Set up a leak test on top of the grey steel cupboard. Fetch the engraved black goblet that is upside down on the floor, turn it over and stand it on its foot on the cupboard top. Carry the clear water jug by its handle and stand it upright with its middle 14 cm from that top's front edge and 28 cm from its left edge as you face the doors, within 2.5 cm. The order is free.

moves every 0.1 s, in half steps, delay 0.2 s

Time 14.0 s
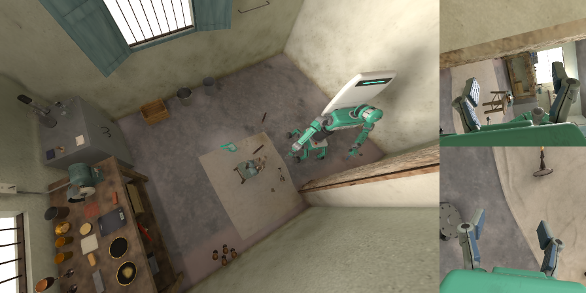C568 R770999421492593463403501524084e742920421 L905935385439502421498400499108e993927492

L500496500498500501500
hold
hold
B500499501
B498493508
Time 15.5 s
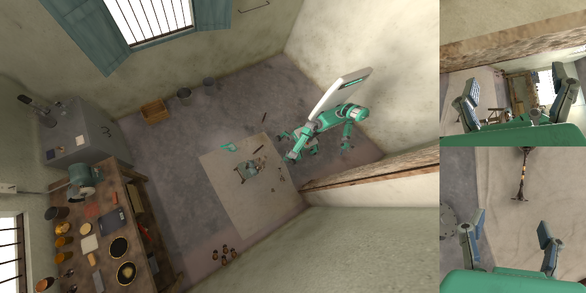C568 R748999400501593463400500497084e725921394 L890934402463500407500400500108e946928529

B498491510
hold
hold
hold
hold
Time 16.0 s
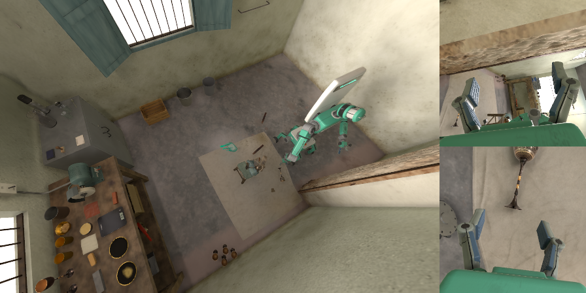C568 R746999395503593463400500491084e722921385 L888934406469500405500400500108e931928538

B500500500
R500504500 L498504501
R500516500e502520499 L501518502e498520501
R500534500e500536500 L501534502e500536500
R500544500e501546502 L501546502e496548501
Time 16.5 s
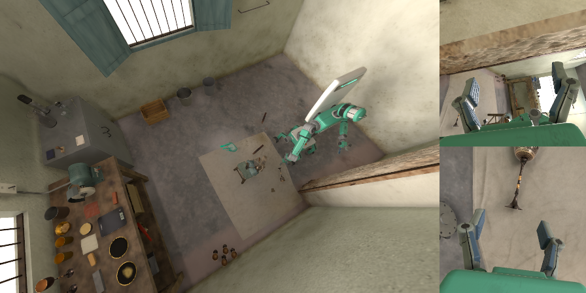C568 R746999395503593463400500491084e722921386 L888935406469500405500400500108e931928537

R500544500e503546501 L501544502e493548503
R501538502e499542498 L501538502e502542499
R501524502e496530495 L500524500e515526494
hold
hold
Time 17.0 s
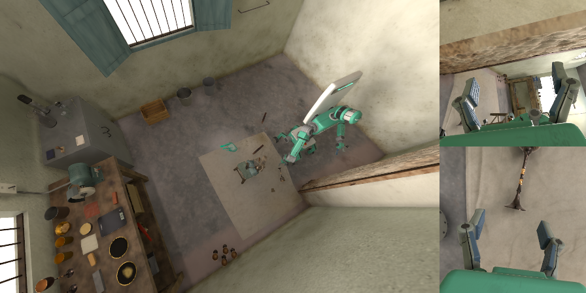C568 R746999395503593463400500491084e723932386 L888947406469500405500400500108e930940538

hold
hold
R500498500
R497506499500500500494
R494524496
R493548492
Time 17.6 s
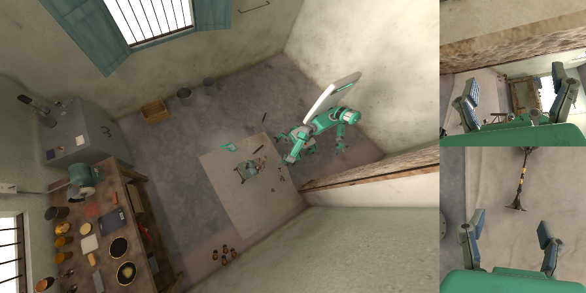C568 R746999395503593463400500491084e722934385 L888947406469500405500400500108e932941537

R492568486498502501500
R493576481
R498572477
R502558478
R502542482
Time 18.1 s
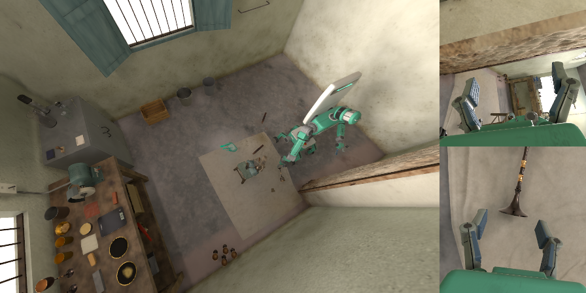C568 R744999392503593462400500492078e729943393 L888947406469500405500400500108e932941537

R499524487500500500500
R500510494
hold
hold
hold
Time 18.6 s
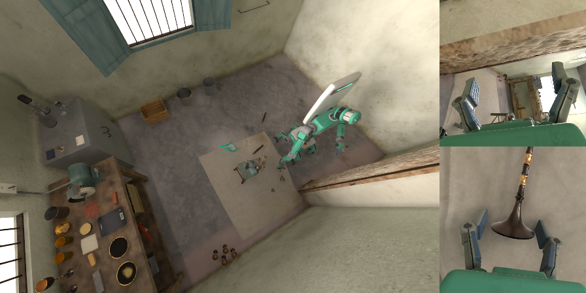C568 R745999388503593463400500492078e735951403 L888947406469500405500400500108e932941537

hold
hold
R499498498
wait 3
R500498500500500500460
R500498500500500500460
R500498500500500500460
hold
hold
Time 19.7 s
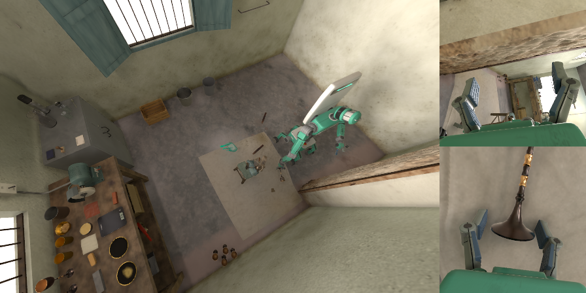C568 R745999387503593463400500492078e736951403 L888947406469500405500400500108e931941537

R498498501500500500460
R500498500500500500490
R500498500500500500490
R500490500500500500490
R499478498
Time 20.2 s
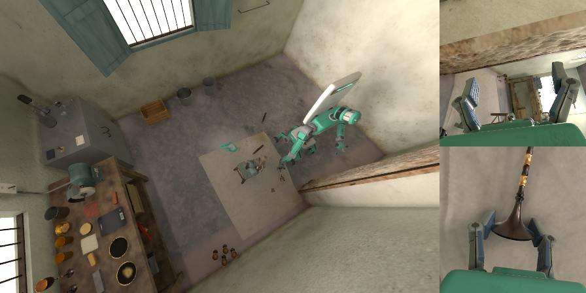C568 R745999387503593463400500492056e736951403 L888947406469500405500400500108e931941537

R500462494e472472462
R502448493
R501434491
R501422487
R501414480
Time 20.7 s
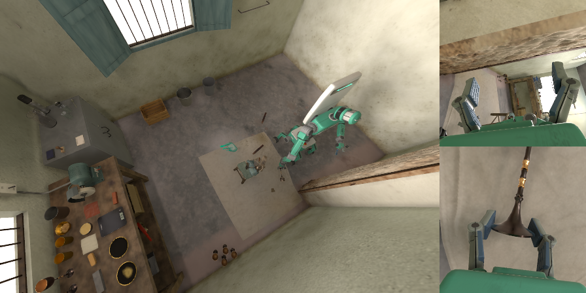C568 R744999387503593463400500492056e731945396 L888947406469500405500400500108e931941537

R502408473
R502402473e457426450
R502400478e454426458
R502400484e455426466
R502400489e455428473
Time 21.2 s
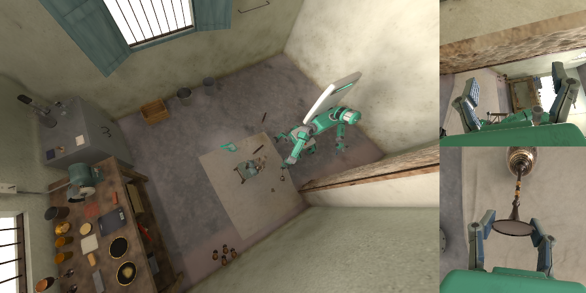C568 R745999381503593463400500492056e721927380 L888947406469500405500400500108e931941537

R502402493
R499412496
R501426497
R499442498
R501460497
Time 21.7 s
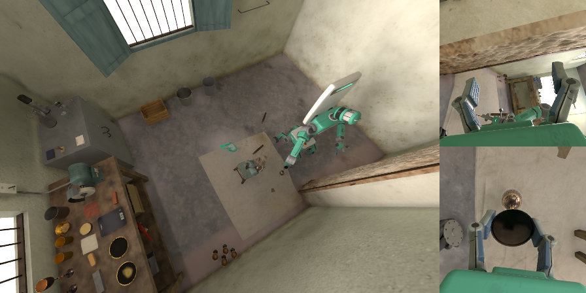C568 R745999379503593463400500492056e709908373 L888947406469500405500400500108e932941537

R500480500
hold
hold
hold
R510484498502498495500 L496496501
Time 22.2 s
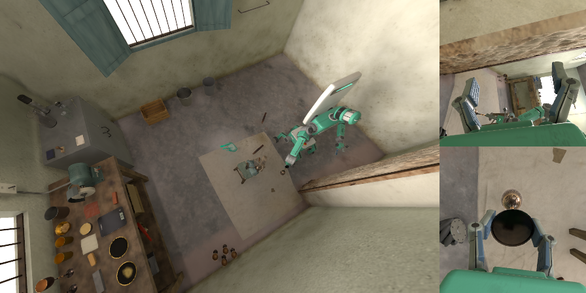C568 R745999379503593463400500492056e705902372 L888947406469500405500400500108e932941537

R520472496505494490500 L492494501500498500500
R530460495509490484500e469466508 L487492501500496500500
R538450494513488478500 L487490501500496500500
R546440491515486473500 L483490500500496500500
R550434491517484472500 L482490498500494500500
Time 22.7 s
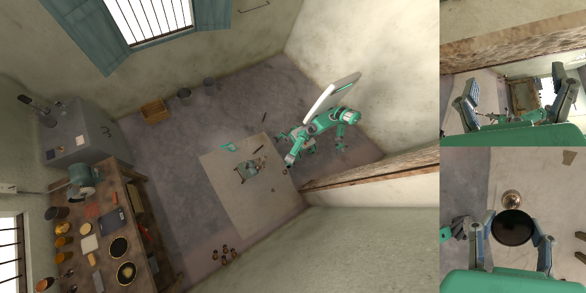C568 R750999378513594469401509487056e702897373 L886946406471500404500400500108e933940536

R552432490517484472500 L478488498500494500500
R554430490518484469500 L476488499500494500500
R554430490518484469500 L474486499500492500500
R552430490518484469500 L471486498500492500500
R552430490517484472500 L470484499500492500500e482520481
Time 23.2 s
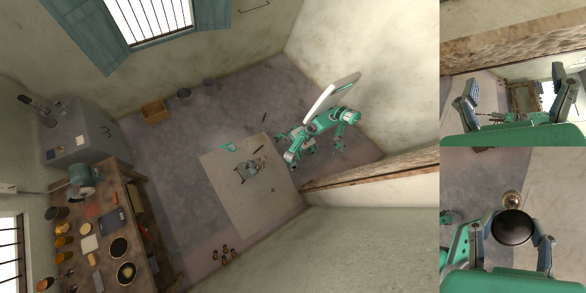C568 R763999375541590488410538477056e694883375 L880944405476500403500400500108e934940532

R552430490517484472500 L470486499500492500500e476522483
R554430490518484469500 L468484500500490500500e476522482
R554430490518484469500 L469484497498490501500e477520479
R553430492518484469500 L469486497498492501500e475520480
R553430492518484469500 L473486498500492500500e474520482
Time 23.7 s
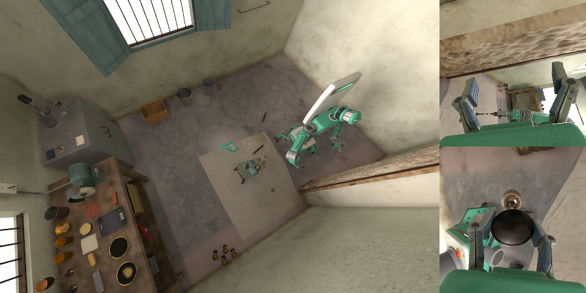C568 R777983372564576510428565474056e695872373 L872941404484500401500400500108e930945527

R552430490518484469500 L474486499500492500500
R553430492518484469500 L476486499500494500500
R553428492518484469500 L478488500500494500500
R553428492518484469500 L478488500500494500500
R552428490518486469500 L480490499500494500500
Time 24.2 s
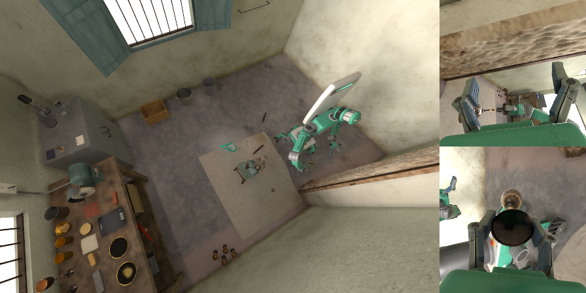C568 R791966370579552532453585478056e700869369 L865938403491500400500400500108e923950523

R552430490518486469500 L483490500500496500500
R550430491520484469500 L485492500500496500500
R550430491520484469500 L487492501
R546434493517486472500 L489492500500496500500
R543440494516488475500 L490492502
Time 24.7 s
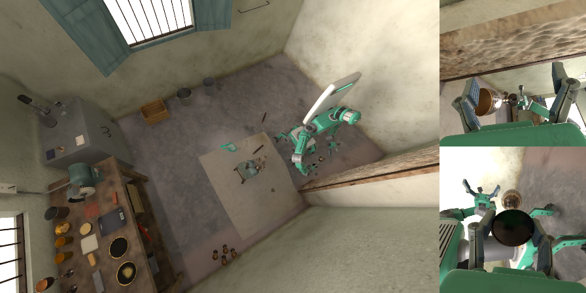C568 R806946366583519553483598490056e711872363 L860936403496501400500400499108e916954519

R535452495514490480500
R525464497511492485500 L498496501
R513478499505496492500
hold
hold
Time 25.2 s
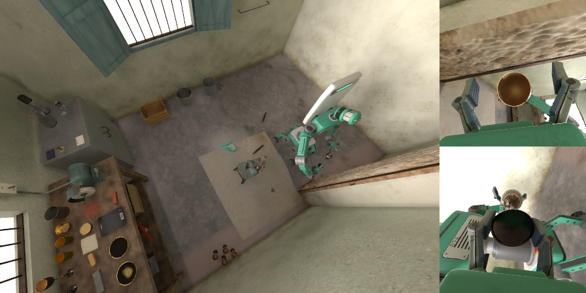C568 R813936365580501561499600500056e718874361 L858935402497501400500400499108e914954518

R501496502
R501496502501500497500
hold
R501496502502500499500 L492498497
L479500485e472514483
L466500473498498501500e458518469
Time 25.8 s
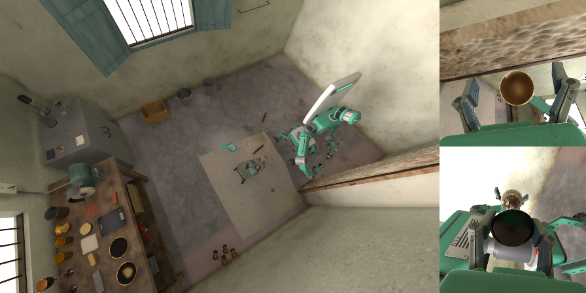C568 R814936365580500561501600500056e719875360 L858935402497501400500400499108e914954518

L458500465e454518458
L459498467e459514456
L468498474e469510465
L479498485e481504478
hold
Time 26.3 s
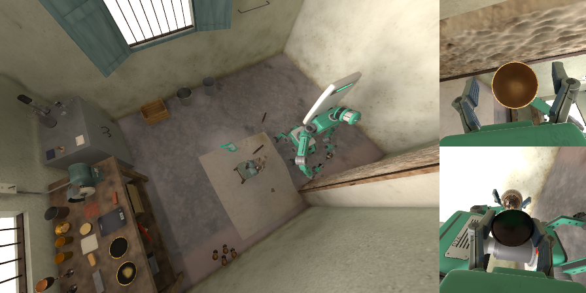C568 R814936365580500561500600500056e719875360 L849936394498500400500400500108e905958510

L498498501
hold
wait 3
L503496503
hold
hold
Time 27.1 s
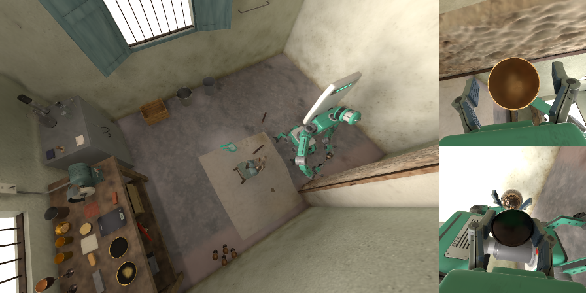C568 R814936365580500561500600500056e719875360 L847936393498500400500400500108e902959508

hold
L500498500500500500460
L498498501500500500460
L497496499500500500460
hold
L500498500500500500460
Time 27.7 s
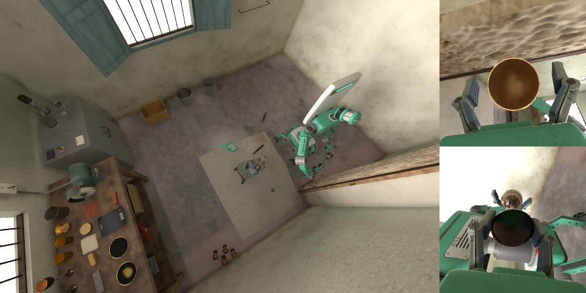C568 R814936365580500561500600500056e719875360 L847936393498500400500400500108e903959507

L501498502500500500460
L501498502500500500490
L501498502500500500490
L501498502500500500490
hold
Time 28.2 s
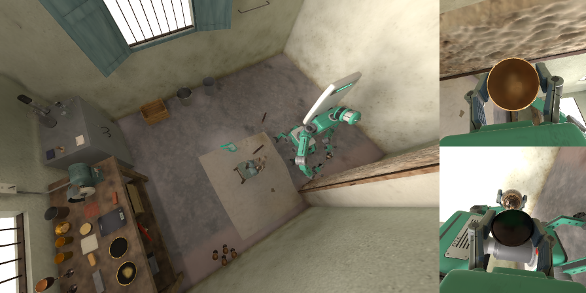C568 R814936365580500561500600500056e719875360 L847936392498500400500400500072e902959507

hold
hold
R501496502500500500540
hold
R498496501
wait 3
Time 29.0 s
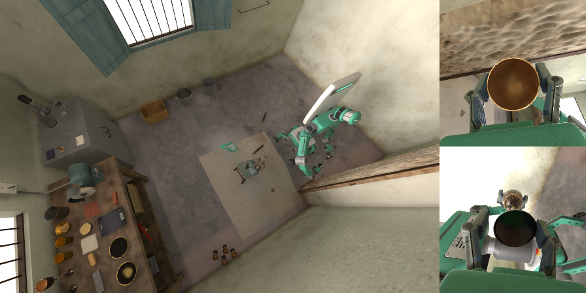C568 R814935365580500561500600500086e719875360 L847936392498501400500400499072e903959507

hold
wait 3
R491496493 L504492505500502500500
R478496481 L515488511503504497500
R466494468495502504500 L521480511508506488500
R459486462490504513500 L520470501512512482500
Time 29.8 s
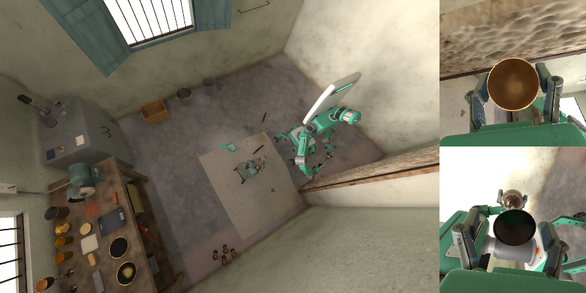C568 R813936364580500561500600500096e718875361 L847936393497501400500400499072e903959507

R465480464483506522500 L516464492517516478500
R477476475479508528500 L513462490518518476500e566454431
R490476485477510530500 L512462491518518474500e559450430
R496474491478510532500 L512460491517518472500e558444428
R499474492478510532500 L513462489517518472500e554436430
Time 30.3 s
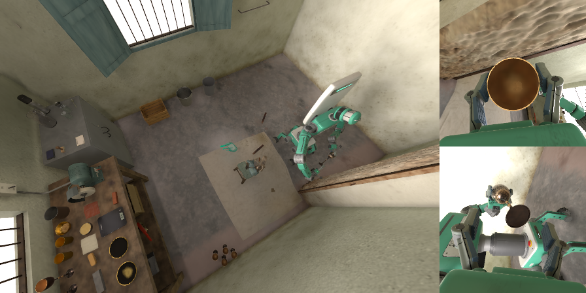C568 R804933355581517556486599490096e711866364 L852929392487516402481403487072e920950496

R500474494477510530500 L513462489515518473500
R498474494477508530500 L511464489515518473500
R500476494477508530500 L512464491514518471500
R502474495476510531500 L512464491512520472500
R500474496476510531500 L512464491511520472500e529430454
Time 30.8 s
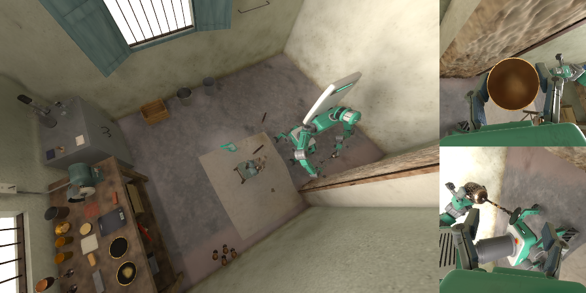C568 R803927353576549542458587474096e707848369 L855920389478535409453414478072e934933478

R498474494477510530500 L512464491510518470500e522434457
R498474494477512530500 L513464490509518469500e519430460
R500474494477512530500 L513464490507520469500e519428467
R500474494477512530500 L513464490507520469500e515430468
R498474494477512530500 L512464491505518470500
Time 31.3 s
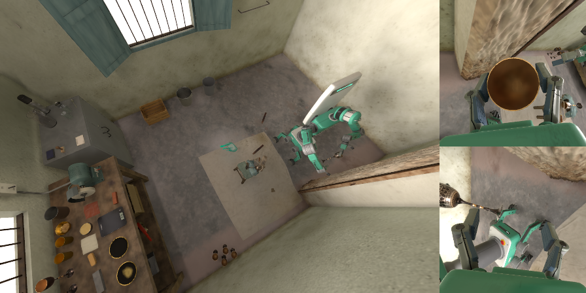C568 R803921350562575522434565463096e716825375 L858912386476552418427434480072e942913465

R498472494475512529500 L511460489505518468500
R499472496477512528500 L513462490503518469500
R500474494477512528500 L513462490503518469500e503442480
R500474494477514528500 L513462490502518467500e498446479
R500472494475514529500 L513460490500518468500
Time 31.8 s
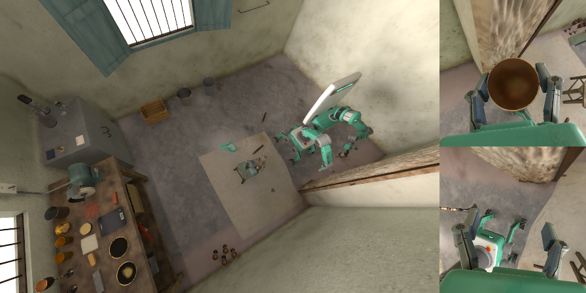C568 R803915348541591498416537461096e738802388 L861903383479563425409460492072e945895458

R499474496477512528500 L513462490498516468500
R499474496478512526500 L513462490497516471500
R499478496483510522500 L512468491498514473500
R499482496486508518500 L509474495500510478500
R499488496490506513500 L505482496499506487500
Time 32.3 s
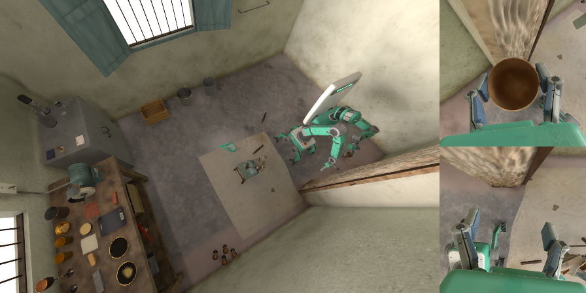C568 R802909346515596475406506467096e768791407 L865894380487568428401488507072e945880453

R498492501 L502488499
L499494503499500498500
hold
L498496501
hold
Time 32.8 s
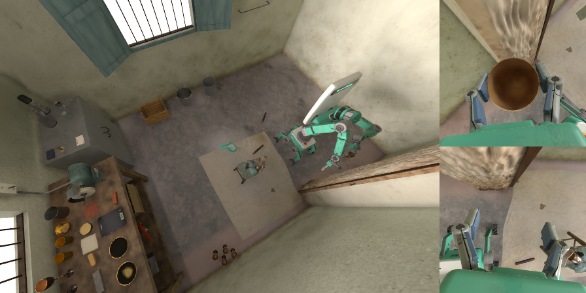C568 R802906346505595468404495471096e779791416 L866891379491570429401499512072e944874452

hold
R499498503
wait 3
B500500499
B499500497
B498500493
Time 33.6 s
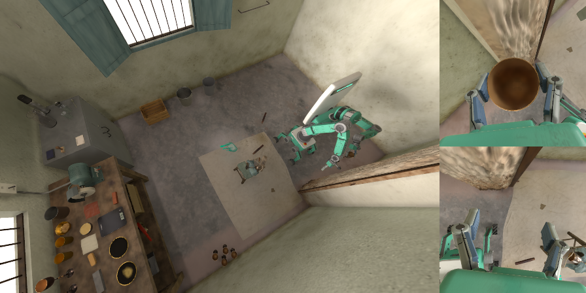C568 R802907346505595468404495471096e779791415 L866891379491570429401499512072e944874452

B498500488
B497500484
B496499480
B495499477
B495499473
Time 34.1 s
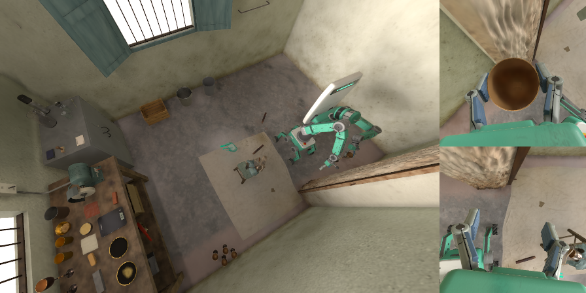C568 R796907347504595468403495475096e776791417 L861891378488570429401499516072e943874449

B494500469
B493500465
B492500461
B492499457
B492499454
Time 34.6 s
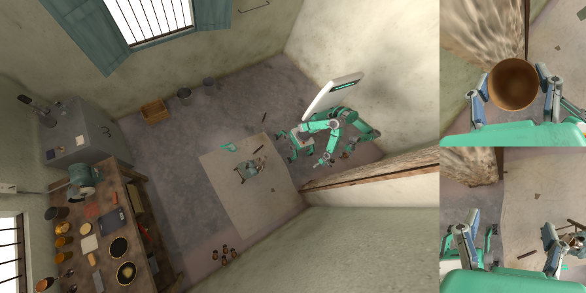C568 R779907352500595467401495486096e768791424 L847891375481570431404499527072e937874438

B491499451
B490499447
B489499444
B488500441
B487500438
